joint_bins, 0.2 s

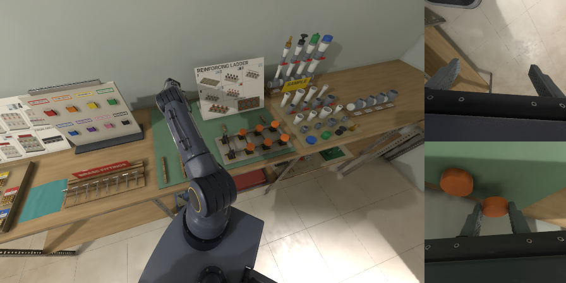R joints 34 65 -35 39 52 44 -62, 612 -659 49, 55 -9 -83, 17 99 0, 40. L joints 14 -5 -4 113 -21 67 -11, 316 363 263, 0 0 -100, 0 100 0, 110. Torso joints 521. Base. Head -66 54. Camera 3 -68 745, 24 -53 -81, -91 -41 0

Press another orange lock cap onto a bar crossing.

121 100 131 166 126 124 113 70 128 128 128 128 128 128 128 255 128 128 128 128 128 128
